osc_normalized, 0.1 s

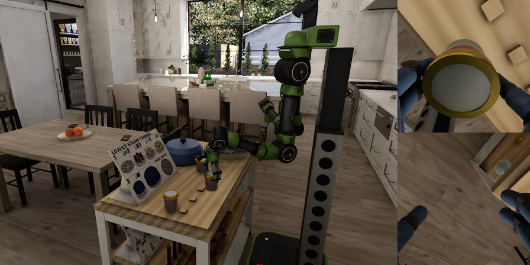R 233 -491 938, 1 2 -100, 71 70 2, 84, tips 0 -51 145, 12 50 147, -12 49 147. L 393 386 943, -2 2 -100, 76 -65 -3, 57, tips 0 36 144, 12 -37 147, -12 -38 146. Base. Camera 20 1452 1516, 36 -88 -29, -92 -38 0

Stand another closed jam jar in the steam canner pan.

[0.000, 0.000, 0.000, 0.000, 0.000, 0.000, -0.34, 0.000, 0.000, 0.000, 0.000, 0.000, 0.000, 0.000, 0.000, 0.000, 0.003, -0.121, 0.004, 0.000, 0.001, -0.111, 0.33, 0.000, 0.000, 0.000, 0.000, 0.000, 0.000, 0.000, 0.000, 0.000, 0.000, 0.000, 0.000]
